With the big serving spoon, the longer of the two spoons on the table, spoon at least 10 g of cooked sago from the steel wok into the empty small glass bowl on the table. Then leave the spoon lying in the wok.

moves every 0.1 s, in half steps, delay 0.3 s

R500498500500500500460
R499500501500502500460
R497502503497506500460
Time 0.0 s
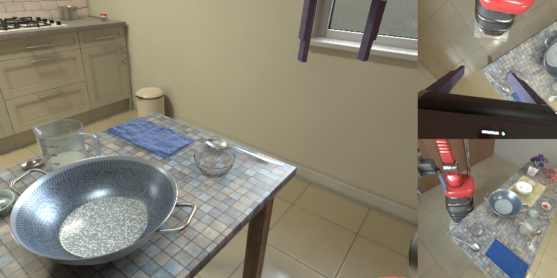C529 R569541407500600499401500486128

R493510510493516499500
R487522518489528500500
R481536523483542501460
R477544531479552502460
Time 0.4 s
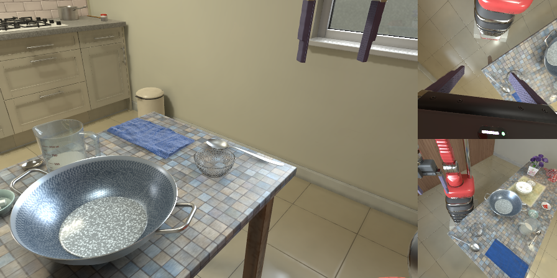C529 R569542409500600497400500492123

R475552536476558505460
R472554537476560508460
R472558537479562511460
R471560538479562514460
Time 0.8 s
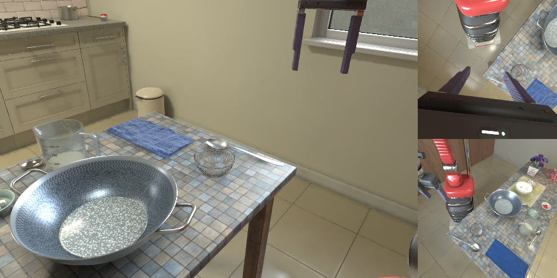C529 R564552415495598483404500529087

R468564541482560516463
R466566543484560518500
R466568543485562519500
R468572544488562522500
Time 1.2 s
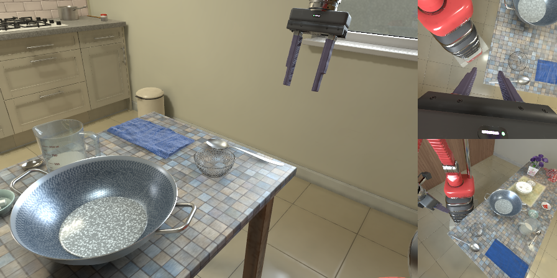C529 R556567425473593474431500572046

R468574547491562524500
R470576548494562524500
R468580550497562524500
R470582551500562524500
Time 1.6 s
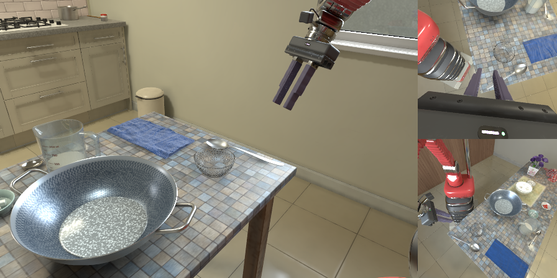C529 R550581433452585481465500594032

R471584552502560524500
R474584552505560524500
R477578546505554521500
R482566538506544517500
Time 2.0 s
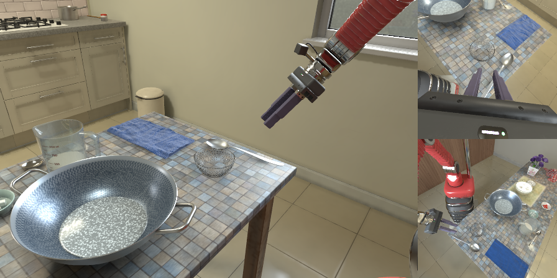C529 R543600444434575506509501600032

R488546527507532510500
R495524514506518505500
R497508506504508501500
hold
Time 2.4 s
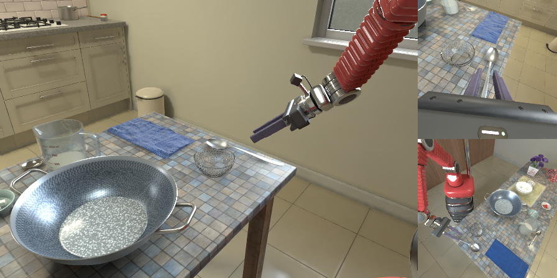C529 R539614453431566530541501591032

hold
R500496500500500500500
hold
R499498499
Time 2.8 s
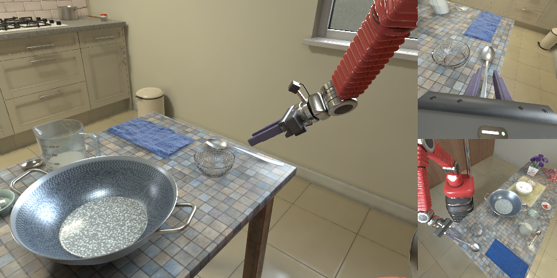C529 R539616454432565534544500590032

R493504502
R486512506
R474526514
R461536519
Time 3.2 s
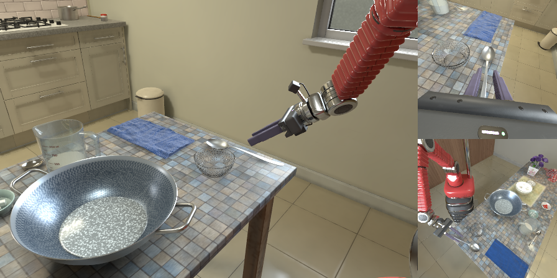C529 R538617454432565534545500590032

R457540520
R461536519
R471528514
R481516509
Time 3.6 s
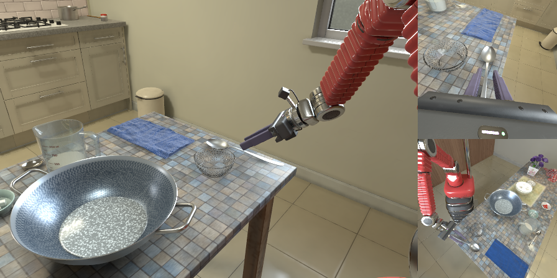C529 R530625458432565534544500590032

R489508506
R494502503
hold
hold
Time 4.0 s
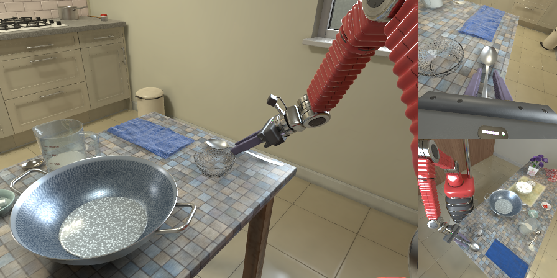C529 R526628460432565534544500590032

hold
R500498500
hold
R500496500
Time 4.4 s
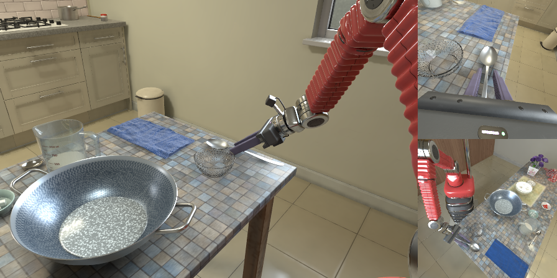C529 R526629460432565534544500590032

hold
hold
R501498499500500500468
hold
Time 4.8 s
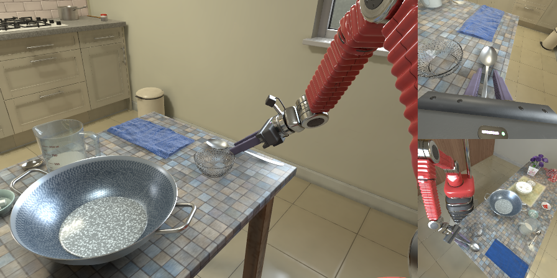C529 R526628460432565534544500590032

hold
hold
hold
hold
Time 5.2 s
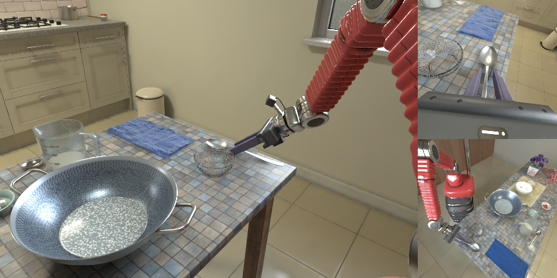C529 R526628460432565534544500590026

hold
hold
hold
R500494500
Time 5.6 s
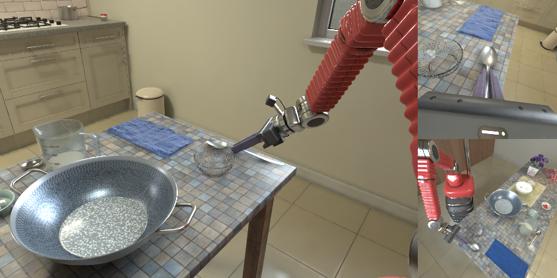C529 R526628460432565534544500590008

R501488499
R504474496
R507458490500498500500
R500440479497494500500
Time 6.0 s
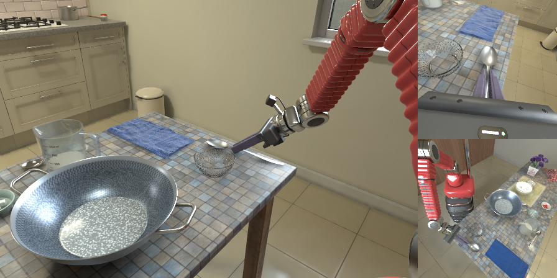C529 R526627460432565534545500590008

R493430464493488499500
R481424450490480496500
R469422439488476495500
R463422431487472493500
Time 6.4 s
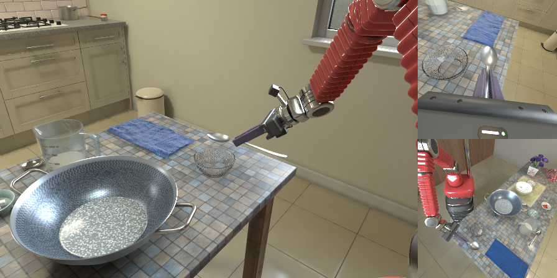C529 R526617456431566530541502591008

R457424425487470491500
R454430423487470491500
R453436421487468491500
R451444420485468489500
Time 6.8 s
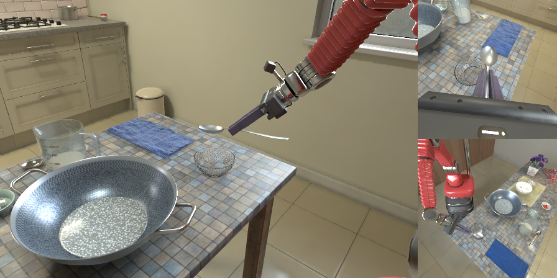C529 R518599440431572508520509597008

R450452419487468488500
R448460417487466488500
R445468417488466486500
R443476418488466486500
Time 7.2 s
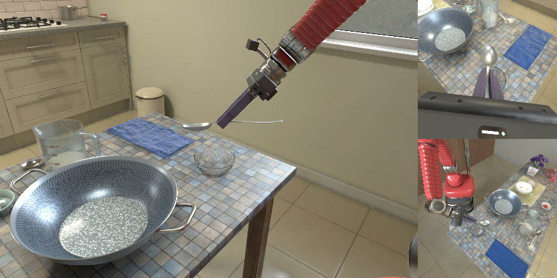C529 R508588423439578485499518598008

R443482418491468486500
R443490418491468486500
R443494418492468485500
R441502419494468483500
